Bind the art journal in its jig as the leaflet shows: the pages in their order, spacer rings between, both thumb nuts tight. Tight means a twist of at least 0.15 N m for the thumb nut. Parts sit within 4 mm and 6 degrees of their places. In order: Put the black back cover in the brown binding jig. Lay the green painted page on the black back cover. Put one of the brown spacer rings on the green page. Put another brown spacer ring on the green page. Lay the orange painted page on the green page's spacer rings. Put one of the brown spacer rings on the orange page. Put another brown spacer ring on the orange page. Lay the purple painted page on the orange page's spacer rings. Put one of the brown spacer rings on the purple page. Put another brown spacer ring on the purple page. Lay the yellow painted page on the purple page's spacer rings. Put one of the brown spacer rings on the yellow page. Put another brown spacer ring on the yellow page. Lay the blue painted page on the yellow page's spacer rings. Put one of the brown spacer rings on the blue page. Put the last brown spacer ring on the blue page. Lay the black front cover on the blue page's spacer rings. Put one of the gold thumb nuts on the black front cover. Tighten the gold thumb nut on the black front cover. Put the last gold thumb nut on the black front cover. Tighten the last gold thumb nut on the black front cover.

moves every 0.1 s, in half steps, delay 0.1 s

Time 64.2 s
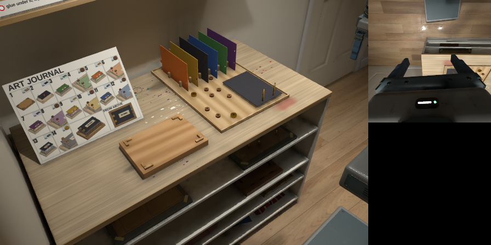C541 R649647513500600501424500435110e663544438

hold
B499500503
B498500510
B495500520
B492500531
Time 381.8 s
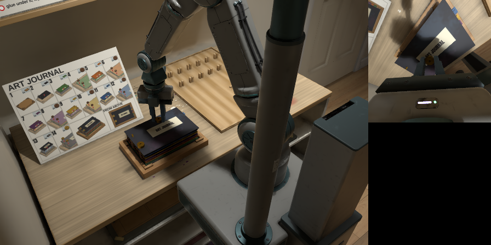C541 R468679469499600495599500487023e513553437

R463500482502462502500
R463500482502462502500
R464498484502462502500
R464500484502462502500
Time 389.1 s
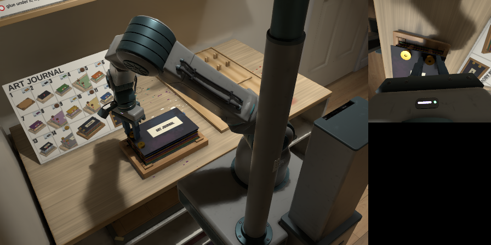C541 R445687459500600500414500552034e478572400

R500498502500394500500
R500498500500394500500
R500498500498392500500e518484533
R500500500498394500500
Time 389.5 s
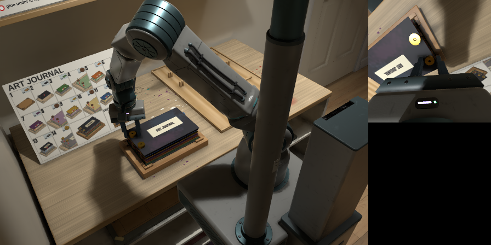C541 R445686459500600500401500486034e482567408

R500500500500394500500
R500500500500394500500
R502500500500394500500
R500500502498394500500
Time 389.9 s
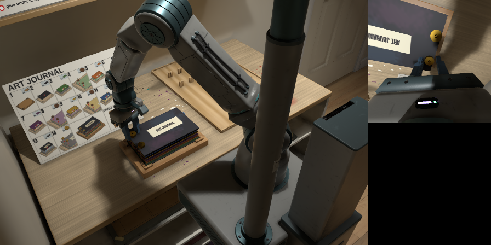C541 R445686459500600500449500414034e486564415

R500498500498394500500e515492529
R500498500500394500500
R500500498500394500500
R500500500498394500500
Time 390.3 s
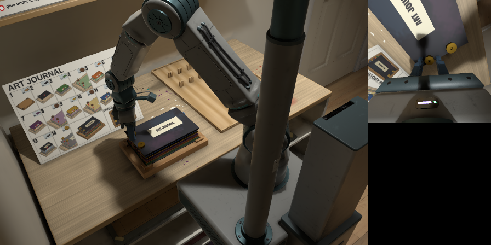C541 R445686459500600500524500403034e490562422

R500500502498394500500
R500498502500394500500
R500498500500394502500e514496526
R500500500498394502500
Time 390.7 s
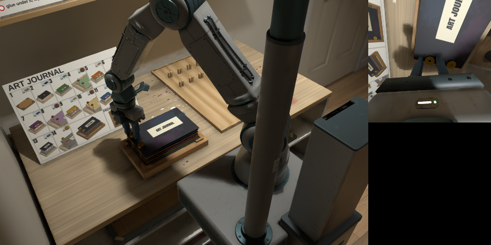C541 R445686459500600500586500449034e493561429

R502502500498394500500
R500500500500394500500
R500500500500394500500
R500500500500400500500e513502524
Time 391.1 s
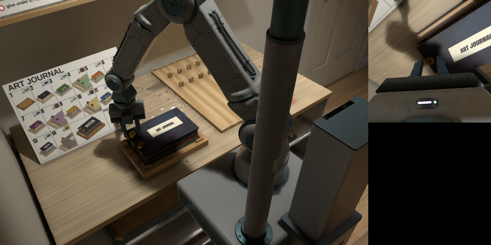C541 R445686459500600500597500524034e497561436

R500500500498438500500
R500498498498484500467
R500500500500544500500
R500500500502590500500
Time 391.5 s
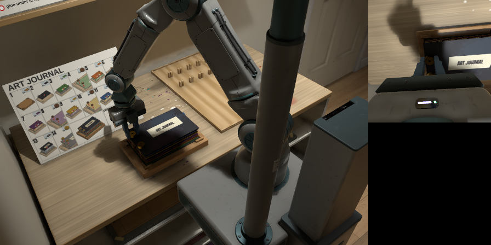C541 R445686459500600500582500557023e499561439

R500500500502610500500
R500502500502614500500e482500463
R500502500500614500500
R500502500500614500500
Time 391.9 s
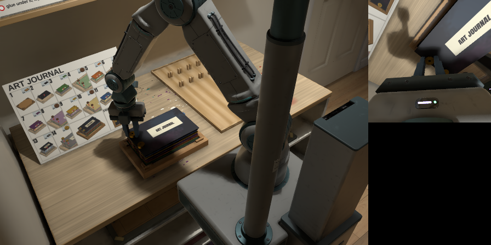C541 R445686459500600500599500488023e496561433

R500502500502614498500
R502502500502614498500e479504462
R502502500502612500500
R502502500500612500500
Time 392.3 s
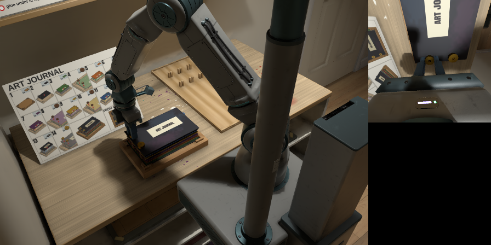C541 R445686459500600500548500412023e492561426

R502502500500614500500
R502502500500614498500e477510460
R502502500500614498500
R500502500502614498500
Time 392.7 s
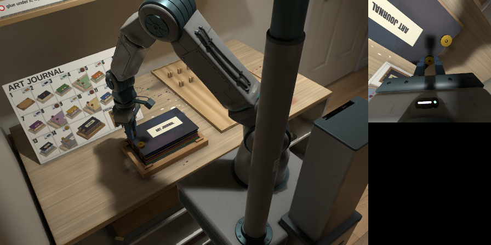C541 R445686459500600500467500405023e488562419

R500502500502614498500
R502502500502612500500
R502502500502612500500e479518460
R500502500500614498500
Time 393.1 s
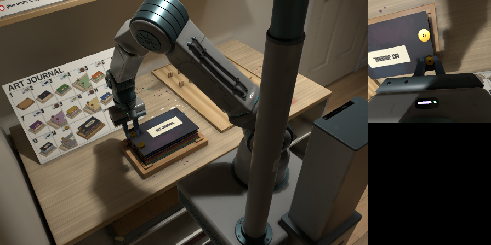C541 R445686459500600500408500461023e484565412

R500502500500614498500
R500502500502614500500e474526459
R500504502502614500500
R500504502502612498500
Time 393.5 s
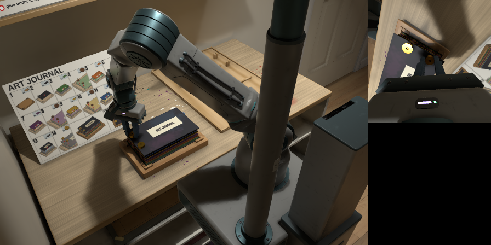C541 R445686459499600500409500542023e480569403

R500504502502612498500e474534459
R500504500502614500500
R502504500502614500500e477538460
R500504500500606500500
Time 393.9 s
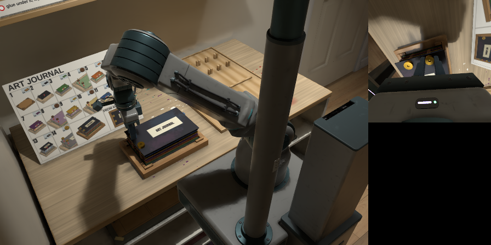C541 R445686459500600500471500596023e475576395

R500504502500568500500
hold
hold
hold
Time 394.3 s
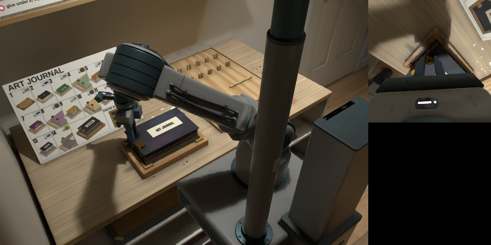C541 R445686459499600500511500599023e472580391

R502504502500456498514
R502504500500412500511e513478524
R500502502500392500500
R500498500500392500500
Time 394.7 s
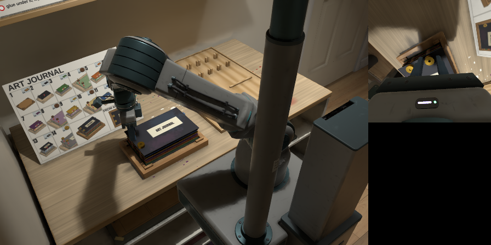C541 R445687459500600500480500598034e473578393

R500498500500394500500
R500498500498394500500e520472534
R500498500498394500500
R500500500500392500500
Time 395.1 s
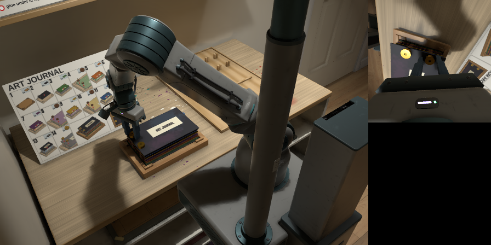C541 R445687459500600500412500547034e478572401

R500500500500392500500
R500500500498394500500e518482535
R500500500498394500500
R502500500498394500500
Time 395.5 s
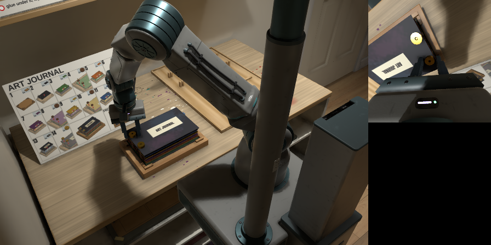C541 R445687459500600500405500470034e482567408

R502498502500394500500
R500498500500394500500
R498500500500394500500e517490529
R500500500498394500500
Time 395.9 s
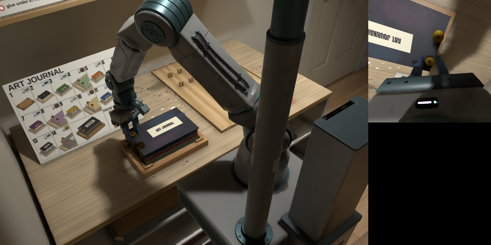C541 R445687459500600500445500416034e486564416

R500500500498394500500
R500498502498394500500
R500500500500394500500e514494528
R500500500500394500500
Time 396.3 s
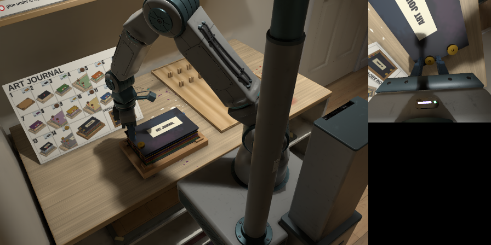C541 R445687459500600500530500405034e490562423

R502500498498394500500
R500498502498394500500
R500498502500394502500e514496526
R500500500500394502500
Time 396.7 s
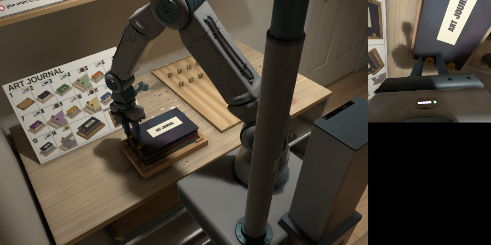C541 R445686460500600500589500454034e494561430

R502500498498394500500
R502500500498394500500
R500500500500394500500
R500500500500402500500e511502522
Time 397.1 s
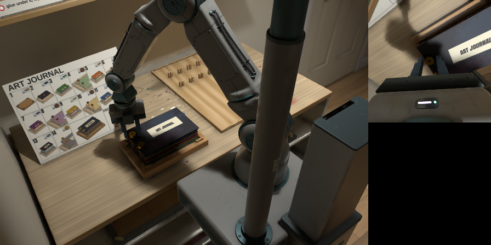C541 R445686459500600500595500530034e497561436

R500500500500438500500
R500500500500484500467
R500500500500542500500
R500500500500590500500
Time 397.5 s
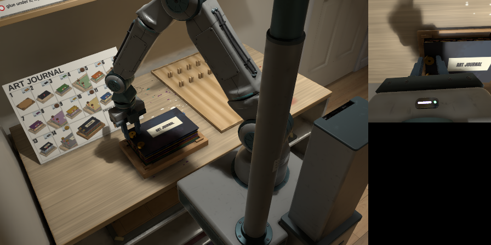C541 R445687459500600500579500562034e498561439

R500500500500612500500
R500500500500614500500
R500500500502614500500e482500463
R500500500502614500500
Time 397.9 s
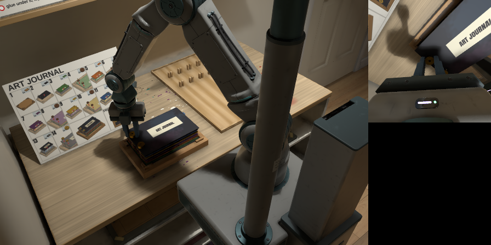C541 R445687459500600500599500483023e496561434

R500502500502612500500
R502502500500612500500e482504463
R502502500500614500500
R502502500502614498500
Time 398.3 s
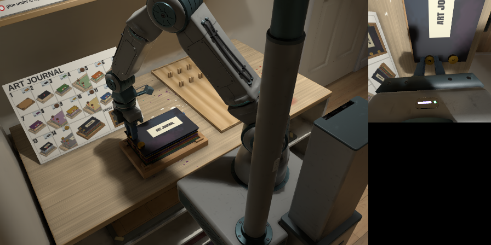C541 R445687459499600500553500416023e492561427

R502502500502614498500
R502502500500614498500
R502502500500614500500
R502502498502612500500e478514458
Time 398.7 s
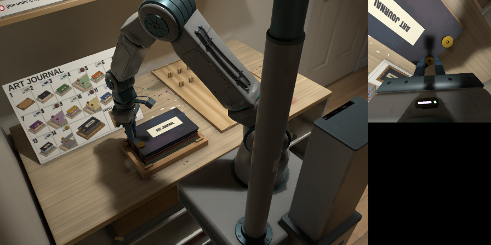C541 R445687459500600500472500404023e488563420

R502502498502612498500
R502502498500614498500
R502502498500614500500
R502502498500614500500e476522458
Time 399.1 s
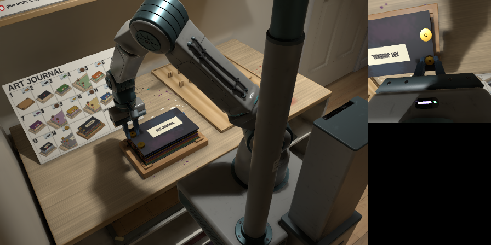C541 R445687459500600500415500447023e484565412

R502502498500612498500
R502502498500612498500
R502502498502614498500
R502502498502614498500
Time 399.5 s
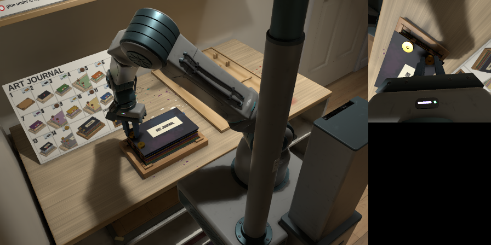C541 R445687459500600500404500527023e480570404

R500502498500614500500e474534459
R500502498500614500500
R500504498500612500500
R502504498500606500500
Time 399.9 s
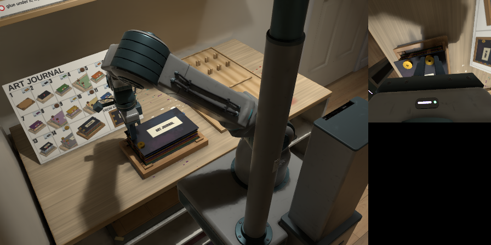C541 R445687459500600500465500594023e475576395

R502502500502568498500
hold
R502502500500504500500
hold
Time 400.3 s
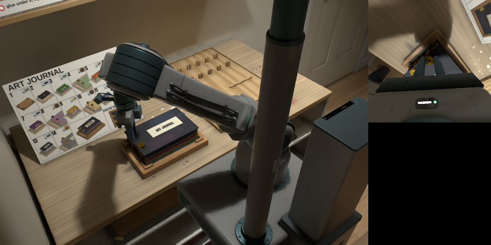C541 R445687459500600500505500600023e472580391

hold
R502502498500454500514e504492509
R502502498500412500511
R500502500500394500500
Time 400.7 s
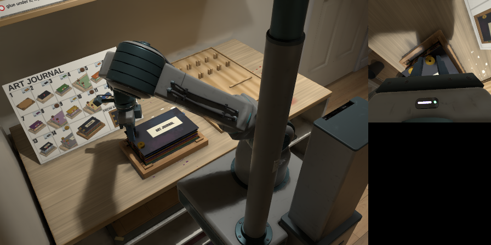C541 R445687459500600500484500599035e473579391

R500500502498392500500
R500498502498392500500e518472537
R500498502500394500500
R500500500500394500500
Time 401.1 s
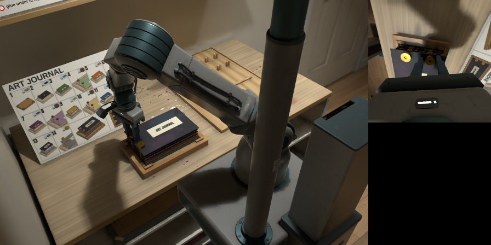C541 R445687459500600500419500558034e477573399

R500500500498394500500
R500498502498394500500
R500498500500394500500e520482533
R500500500500394500500
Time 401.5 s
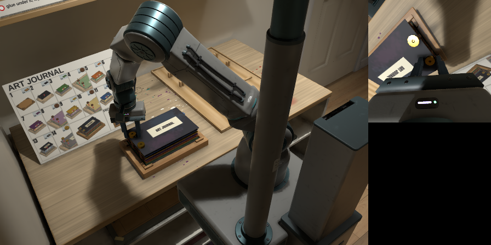C541 R445687459500600500401500484034e481568407

R500500500500392500500
R500498502498392500500e518486533
R500500500498394500500
R500500500500394500500
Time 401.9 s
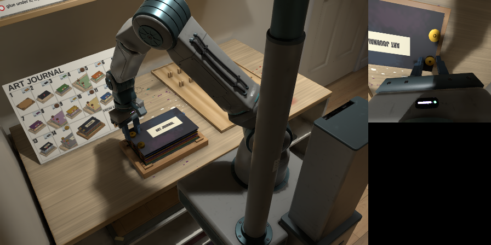C541 R445687459500600500442500419034e485564414

R500500500500394500500
R502500500498394500500
R500498500498394500500
R500498502500394500500e514494528
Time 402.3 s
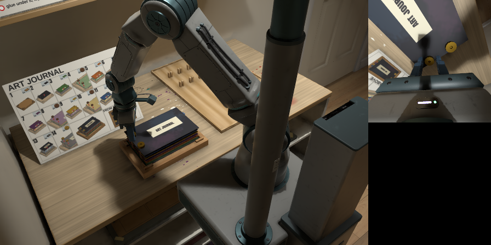C541 R445687459500600500507500400034e489562422

R500500500500394500500
R500500498498394500500
R500500502498394500500
R500498502500394502500e516498527
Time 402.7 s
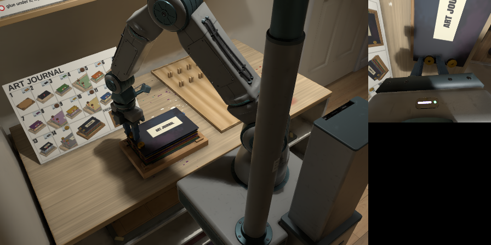C541 R445687459500600500581500442034e492561428

R500500500500394502500
R500500498498394500500
R500500502498394500500
R500500502500394500500e514500526
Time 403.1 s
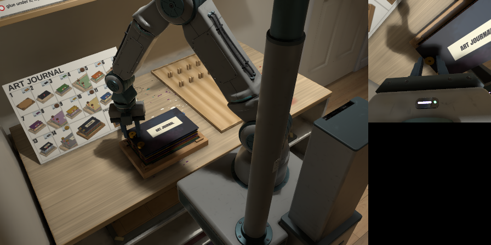C541 R445687459500600500600500507034e496561435

R502500500500402500500
R500500498500438500500
R500500500500484500467
R500500500500542500500
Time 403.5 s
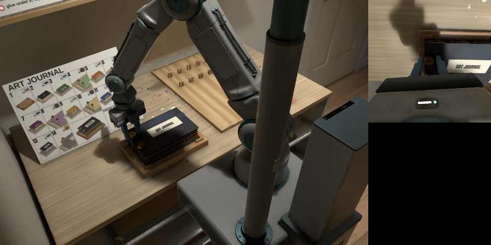C541 R445687459500600500574500567034e498561440

R502500500500590500500
R500500500500612500500
R500500500500614500500e482498463
R500500500500614500500
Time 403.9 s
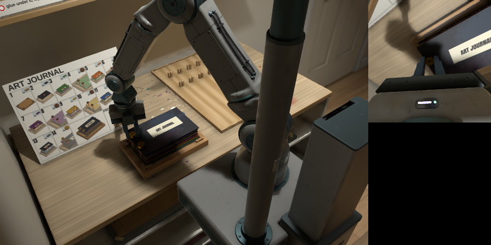C541 R445687459500600500598500520023e497561436

R500500500502614500500
R500500500502612500500
R500500500502612498500
R500500500500614498500e479506462
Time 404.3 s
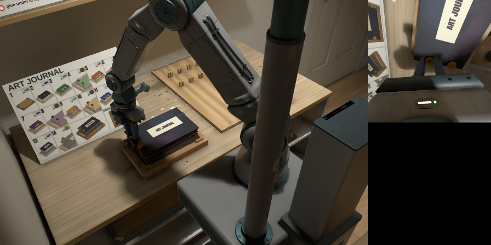C541 R445687459500600500580500440023e493561429

R500500500500614500500
R500500498502614500500
R502502500502614500500
R502502500502612500500
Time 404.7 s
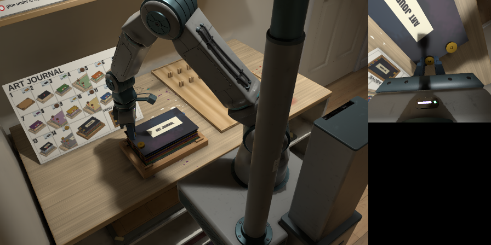C541 R445687459500600500499500400023e489562422

R502502500500612498500
R502502500500614498500e476516458
R502502500502614498500
R502502500502614498500
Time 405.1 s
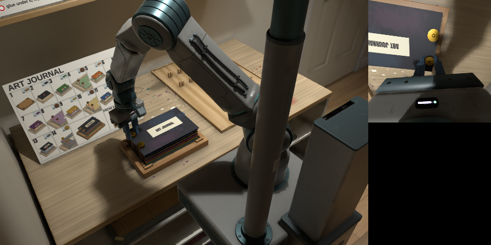C541 R445687459500600500425499434023e485564414

R502502500502612500500
R502502500502612500500
R502502500500614498500e474526457
R502502500500614498500
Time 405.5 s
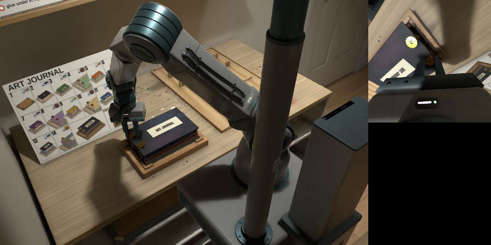C541 R445687459499600500401499511023e481568406

R502502500502614498500
R502502500502614498500
R502502500502614498500e474534459
R502502500500612500500
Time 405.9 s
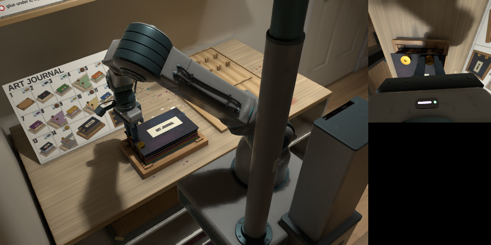C541 R445687459500600500434500575023e476574398

R502502500500606500500
R502502500500568498500e486526474
hold
hold
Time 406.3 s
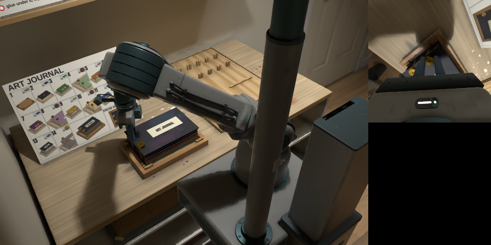C541 R445687459499600500498500600023e472580391

hold
R502502500500456500515
R502502500500412500511
R502500502500394500500
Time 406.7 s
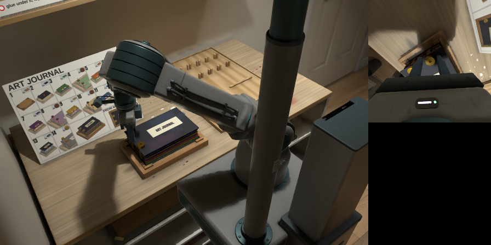C541 R445687459500600500478500598038e473579392

R500498500500394500500e517472531
R500498500500394500500
R500500500500392500500
R500500502500392500500
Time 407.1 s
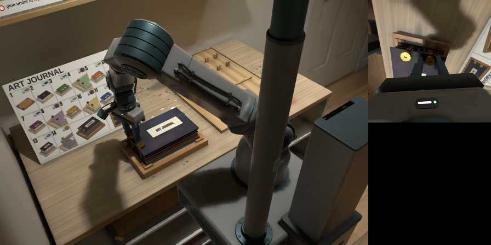C541 R445687459500600500416500554034e477573399

R500500500498394500500e518480535
R500498500498394500500
R500498500500394500500
R500498502500394500500
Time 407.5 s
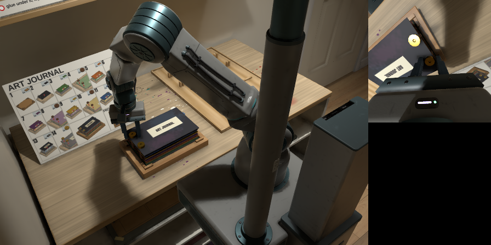C541 R445687459500600500402500478034e481568407

R500500500500394500500
R500500500498394500500e517488531
R502500500498394500500
R500500500500394500500
